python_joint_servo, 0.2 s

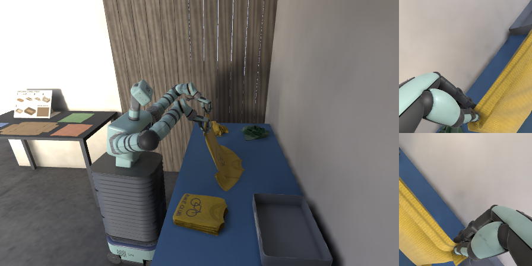R joints 116 62 -65 111 102 -96 95, 542 -72 321, 19 5 -98, 95 22 20, 0, tips 11 33 105, 18 41 105, 2 42 106. L joints 114 95 -66 124 109 -87 82, 500 244 320, 20 -2 -98, -98 9 -20, 0, tips 13 -31 105, 18 -42 106, 4 -40 105. Torso joints 165. Base. Camera 745 -1211 848, -19 89 -42, 98 20 -2
right.servo_j([2.021, 1.076, -1.126, 1.932, 1.782, -1.684, 1.652])
right.gripper.move(0.000)
right.move_thumb(0.011, 0.033, 0.105)
right.move_index(0.018, 0.041, 0.105)
right.move_middle(0.002, 0.042, 0.106)
left.servo_j([1.982, 1.655, -1.154, 2.170, 1.894, -1.525, 1.425])
left.gripper.move(0.000)
left.move_thumb(0.013, -0.031, 0.105)
left.move_index(0.018, -0.042, 0.106)
left.move_middle(0.004, -0.040, 0.105)
torso.move(0.165)
base.move(0.000, 0.000, 0.000)

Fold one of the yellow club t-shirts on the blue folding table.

right.servo_j([2.092, 1.094, -1.098, 1.917, 1.840, -1.716, 1.643])
right.move_thumb(0.018, 0.070, 0.082)
right.move_index(0.014, 0.017, 0.090)
right.move_middle(0.005, 0.029, 0.098)
left.servo_j([2.055, 1.655, -1.113, 2.132, 1.978, -1.607, 1.423])
left.move_thumb(0.018, -0.071, 0.082)
left.move_index(0.014, -0.016, 0.090)
left.move_middle(0.004, -0.028, 0.097)
